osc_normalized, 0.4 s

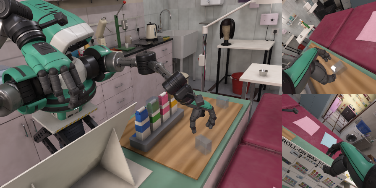R 522 -281 359, 1 0 -100, 100 -1 1, 38, tips 15 20 125, 24 73 125, 6 73 126, -10 41 66, -21 39 59. L 690 116 109, 0 0 -100, -48 -88 0, 52, tips 15 -13 124, 23 -80 125, 6 -81 125, -10 -40 66, -21 -39 60. Base. Camera 929 -510 546, -58 71 -40, 79 60 -9

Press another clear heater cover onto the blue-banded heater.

[0.000, 0.000, 0.000, 0.000, 0.000, 0.000, 0.22, 0.000, 0.000, 0.000, 0.000, 0.000, 0.000, 0.000, 0.000, 0.000, 0.000, 0.000, 0.000, 0.000, 0.000, 0.000, 0.009, -0.009, -0.106, -0.001, -0.006, 0.137, -0.09, 0.000, 0.000, 0.000, 0.000, 0.000, 0.000, 0.000, 0.000, 0.000, 0.000, 0.000, 0.000, 0.000, 0.000, 0.000, 0.000, 0.000, 0.000]
